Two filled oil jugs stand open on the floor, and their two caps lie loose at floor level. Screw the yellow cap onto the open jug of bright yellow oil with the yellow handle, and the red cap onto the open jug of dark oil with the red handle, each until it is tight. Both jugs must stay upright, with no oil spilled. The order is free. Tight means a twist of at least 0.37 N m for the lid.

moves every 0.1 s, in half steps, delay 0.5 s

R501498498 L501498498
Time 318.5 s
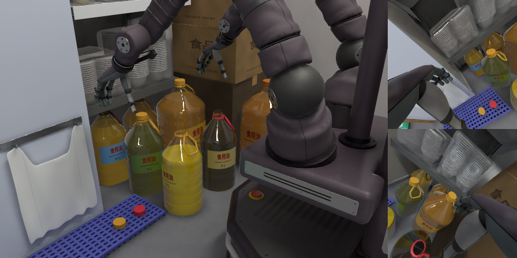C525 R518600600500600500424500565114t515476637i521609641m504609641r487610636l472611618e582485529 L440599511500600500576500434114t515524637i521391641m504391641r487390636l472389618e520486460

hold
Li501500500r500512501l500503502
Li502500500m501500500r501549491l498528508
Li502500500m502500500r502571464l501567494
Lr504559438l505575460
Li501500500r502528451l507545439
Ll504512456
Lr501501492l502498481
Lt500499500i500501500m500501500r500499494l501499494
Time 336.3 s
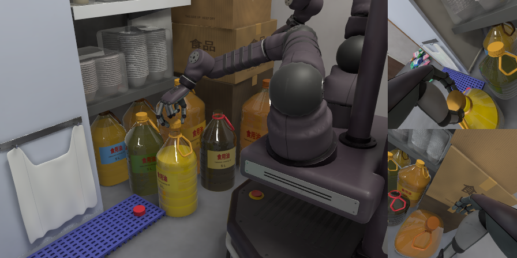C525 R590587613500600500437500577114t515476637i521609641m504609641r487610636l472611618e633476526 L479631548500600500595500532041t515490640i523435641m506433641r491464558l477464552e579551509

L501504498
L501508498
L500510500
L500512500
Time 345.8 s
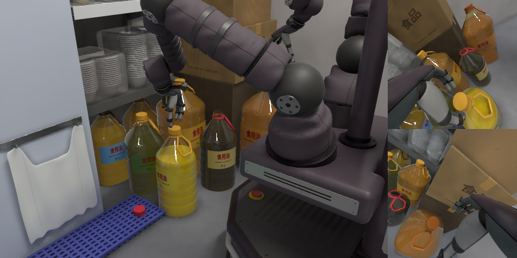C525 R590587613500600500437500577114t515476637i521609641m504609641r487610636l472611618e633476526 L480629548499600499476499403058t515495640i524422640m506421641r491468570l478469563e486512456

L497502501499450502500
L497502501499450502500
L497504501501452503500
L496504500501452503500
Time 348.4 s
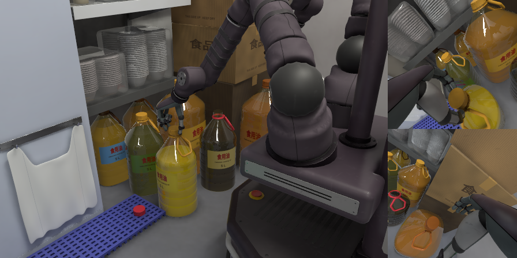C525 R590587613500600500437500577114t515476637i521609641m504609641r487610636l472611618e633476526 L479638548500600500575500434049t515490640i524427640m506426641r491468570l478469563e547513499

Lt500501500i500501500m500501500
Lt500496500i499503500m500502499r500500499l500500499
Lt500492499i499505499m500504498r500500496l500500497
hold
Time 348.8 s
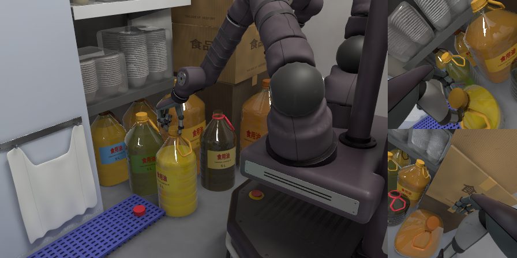C525 R590587613500600500437500577114t515476637i521609641m504609641r487610636l472611618e633476526 L479638548500600500575500434043t515489640i524429641m506433641r491468570l478469563e547513499

L501498498500502500500t501491499i500506499m500506499r500500496l500500497
L501498498500510500500r500499496l500499497
L501498498500520500500m500506498l500499497
L501500498501532498500r500499497l500499497
L501500498501540498500t500492499r500499497l500499497
L501498498501540498500
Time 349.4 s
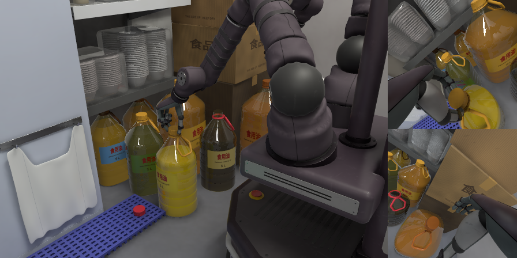C525 R590587613500600500437500577114t515476637i521609641m504609641r487610636l472611618e633476526 L479638548500600500575500434041t515487640i524430640m506433641r491468566l478469560e547513499

L503498499500536500500t499492499r500499497l500499497
L503498499500524500500
Lr500499498l499499498
hold
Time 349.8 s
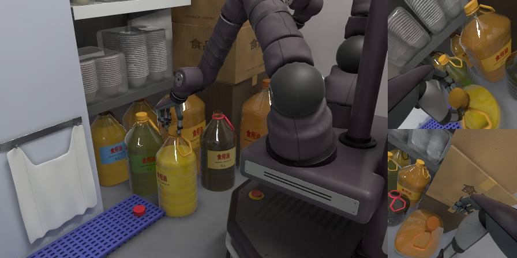C525 R590587613500600500437500577114t515476637i521609641m504609641r487610636l472611618e633476526 L478638548500600500562500422040t516487640i524430641m506433641r491466561l478467555e537509495

Lr500498499l499498499
hold
hold
L501498498500500500500
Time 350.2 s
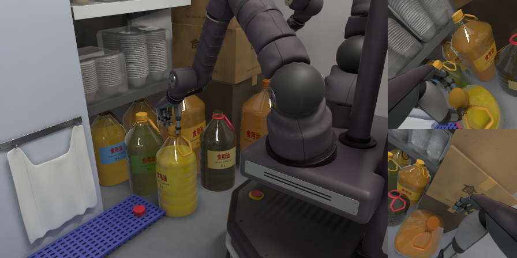C525 R590587613500600500437500577114t515476637i521609641m504609641r487610636l472611618e633476526 L478638548500600500552500414040t515487640i524430641m506433641r491465559l478466553e528507490

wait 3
Lt500495499i499504499m500503499
Lt500499500i500501500m500501500
Lt500502500i500498500m500498500
Lt500504500i500496500m500496500
Lt500508500i500492500m500490500r500501502l500501502
Lt500506500m500489500r500502506l501502505
Lt500503500m500493500r500504508l501502505
Li500499500m500498500r500503508l500501506
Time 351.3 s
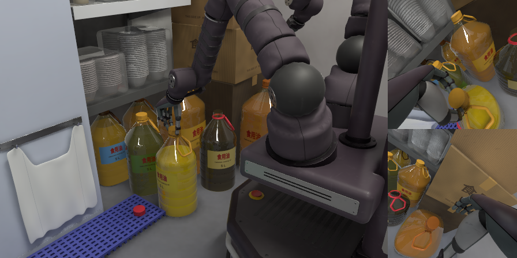C525 R590587613500600500437500577114t515476637i521609641m504609641r487610636l472611618e633476526 L478638548500600500551500414043t515488640i524429641m506432641r491463558l477464552e528507490

Lr500502506l500502505
Ll500502505
Li500501500
Lm500501500r500500501
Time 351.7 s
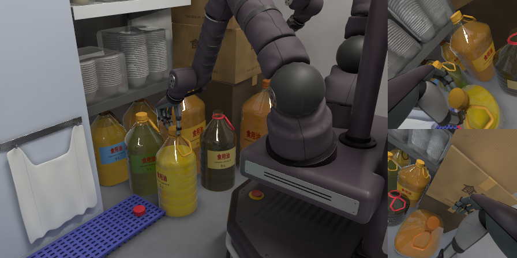C525 R590587613500600500437500577114t515476637i521609641m504609641r487610636l472611618e633476526 L479638548500600500551500414058t515495640i524422641m506422641r491465562l477466555e528507490

L502498501
L503500507
L505500510
hold
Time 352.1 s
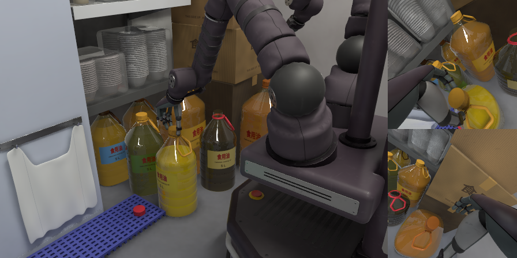C525 R590587613500600500437500577114t515476637i521609641m504609641r487610636l472611618e633476526 L479638548500600500551500414058t515495640i524421641m506421641r491468569l478468562e528507490

hold
hold
hold
Lt500495500i500506500m500506500
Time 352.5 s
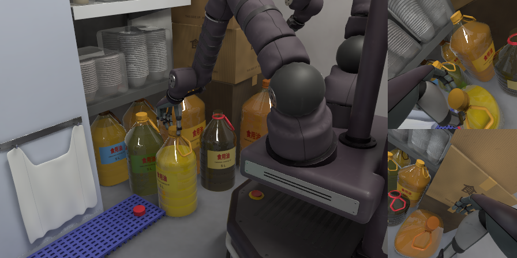C525 R590587613500600500437500577114t515476637i521609641m504609641r487610636l472611618e633476526 L479638549500600499551500414058t515495640i524422641m506422641r491468570l478468563e529507491

hold
Li500506500m500506500
Lt500502500i500506500m500506500
Li500506500m500506500
Li500506500m500506500
Li500506500m500506500
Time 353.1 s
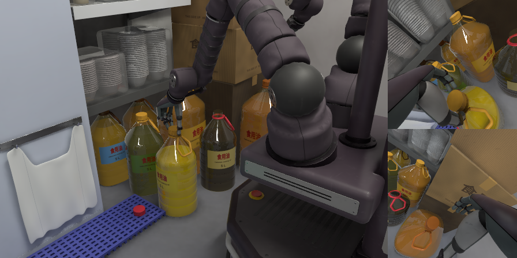C525 R590587613500600500437500577114t515476637i521609641m504609641r487610636l472611618e633476526 L479638550500600500551500414052t515492640i524426641m506425641r491468570l478468563e529507491

Lt500497500i499502499m500502499
Lt500493499i499503498m500503498r500499498l500500498
Lt500490499i499504498m500504497r500500496l500500497
L501498498500506500500t500492499r500500496
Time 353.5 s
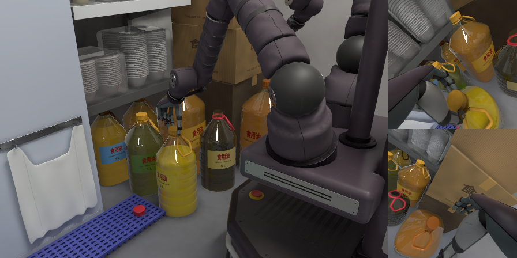C525 R590587613500600500437500577114t515476637i521609641m504609641r487610636l472611618e633476526 L479638550500600500551500414045t515493640i524433641m506433641r491468570l478468563e529507491

L501498498500520500500t500492499i499507498m500507498r500500496l500499497
L501498498500538500500r500499496l500499497
L501498498501554498500l500499497
L503498499501568498500m500506498r500499497l500499497
L504498498501574498500r500499497l500499497
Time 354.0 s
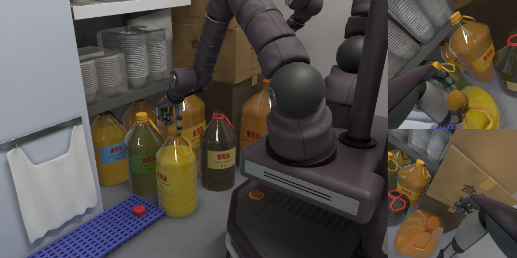C525 R590587613500600500437500577114t515476637i521609641m504609641r487610636l472611618e633476526 L479638550500600499551500414042t515490640i524434641m506434641r491468567l478468560e529507491

L504498498503578499500
L504498498503578499500i499507499r500499497l500499497
L501496498502574501500
L499496497502564501500
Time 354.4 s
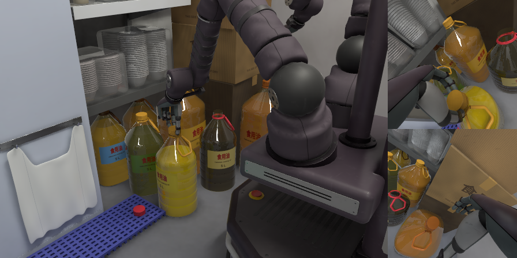C525 R590587613500600500437500577114t515476637i521609641m504609641r487610636l472611618e633476526 L479638550500600499531499405041t515490640i524434640m506434641r491467563l477467557e513507482

L498496499502556501500t502492499r500498499l500499499
L498496499500552500500
L499496497500550500500
L499496497500548500500
